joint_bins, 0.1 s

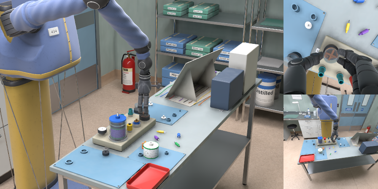R joints 113 6 -135 108 -45 10 -105, 675 33 56, 0 -1 -100, 37 -93 1, 39, tips 0 -31 176, 15 30 178, -15 30 178. Torso joints 804. Base. Camera 1766 -1876 1052, -46 80 -38, 87 50 0

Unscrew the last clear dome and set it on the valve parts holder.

131 125 123 128 135 129 91 40 128 128 128 128 128 128 128 128 128 129 128 128 128
